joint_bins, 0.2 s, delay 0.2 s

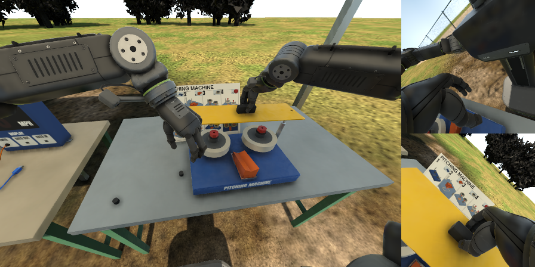R joints 135 54 -124 105 91 -59 47, 555 -242 280, 0 4 -100, 100 7 0, 16, tips 12 24 104, 17 53 105, 3 52 105, -11 52 102, -23 50 92. L joints 116 30 -91 106 146 -74 -57, 345 -2 310, 0 0 -100, 65 76 0, 48, tips 13 -9 105, 20 -70 106, 5 -70 106, -8 -34 55, -18 -33 50. Torso joints 644. Base. Camera 138 -13 542, 74 -10 -66, -13 -99 0

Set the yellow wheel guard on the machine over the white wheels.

123 129 126 133 119 133 136 4 128 128 128 128 128 128 128 128 128 128 128 128 128 128 128 128 128 128 128 128 128 128 152 128 128 128 128 128 128 128 128 128 128 128 128 128 128 128 128 128 128 128
